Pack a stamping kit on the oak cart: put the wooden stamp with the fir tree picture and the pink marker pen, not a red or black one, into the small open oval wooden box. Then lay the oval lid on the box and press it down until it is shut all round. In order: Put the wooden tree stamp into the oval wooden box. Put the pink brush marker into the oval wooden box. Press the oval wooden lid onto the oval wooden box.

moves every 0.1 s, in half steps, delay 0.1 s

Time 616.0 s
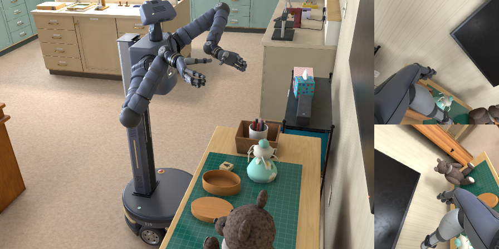C530 R516639594596502473473524407096t515488623i521606624m504606625r487607622l472604602e435693600 L553672689499513401401490500096t515512623i521394624m504394625r487393622l472396602e548635806

hold
R500496500 L500496500
R500488500e500488500 L500488500e500488500
R500476500e500476500 L500476500e502476500
R500464502e500464500 L500464502e500464500
R500454502e498454498 L500454502e498456502
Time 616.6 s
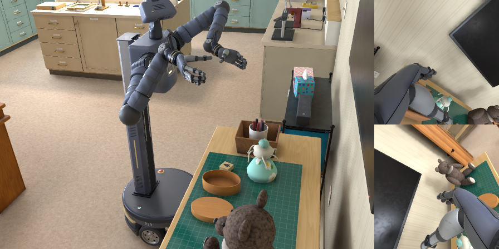C530 R516635594596502473473524407096t515488623i521606624m504606625r487607622l472604602e435690600 L553668689499513401401490500096t515512623i521394624m504394625r487393622l472396602e548632806

R498448502e496446497 L498450500e496452501
R498454500e498452498 L500454500e498456502
R500460500e500460500 L500460500e500460500
R502460500e502462500 L500460500e500460500
R502460500e500460500 L500460500e500460500
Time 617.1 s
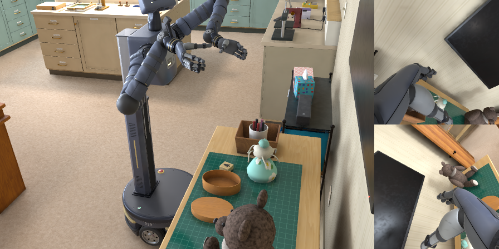C530 R516623594596502473473524407096t515488623i521606624m504606625r487607622l472604602e434677600 L553656689499513401401490500096t515512623i521394624m504394625r487393622l472396602e547620806

R500460500e498460500 L500458500e500460500
R498458502e500458500 L500458502e500460500
R498458502e500460500 L498460502e500458500
R500460500e500462500 L500460500e500460498
R502462500e502464500 L500462500e502462498
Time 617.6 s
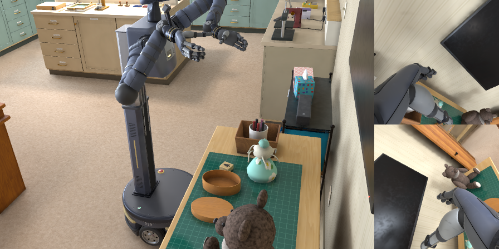C530 R515611594596502473473524407096t515488623i521606624m504606625r487607622l472604602e434665600 L552644690499513401401490500096t515512623i521394624m504394625r487393622l472396602e547609806

R502458500e500458500 L500460500e500458500
R500460500e500460500 L500460500e500458500
R498460502e500462500 L500460500e500460500
R500462502e502464500 L500462500e502462500
R500468500e504474503 L500468500e505466497
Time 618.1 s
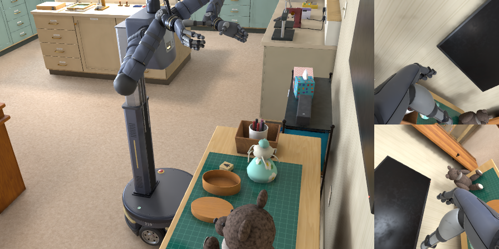C530 R516600594596502473473524407096t515488623i521606624m504606625r487607622l472604602e434654600 L553633689499513401401490500096t515512623i521394624m504394625r487393622l472396602e547598806

R500482500e504486503 L500480500e507478497
R500494500e502496502 Le502492498
hold
hold
R500498500
